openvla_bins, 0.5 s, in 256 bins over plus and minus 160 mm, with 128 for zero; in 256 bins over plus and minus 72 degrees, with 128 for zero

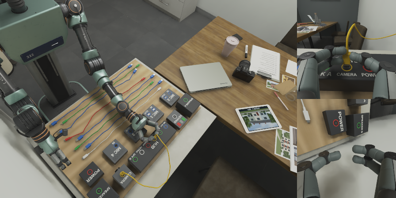R -341 265 788, 38 81 44, 59 16 -79, 21, tips 0 -19 130, 12 19 131, -12 19 131. L 38 194 976, 75 60 -28, -66 62 -42, 8, tips 0 14 129, 12 -8 130, -12 -13 131. Base. Camera 1006, 8 -53 -84

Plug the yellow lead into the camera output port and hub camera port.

128 128 128 128 128 128 43 128 128 128 128 128 128 128 128 128 127 131 133 128 128 129 0 128 128 128 128 128 128 128 128 128 128 128 128
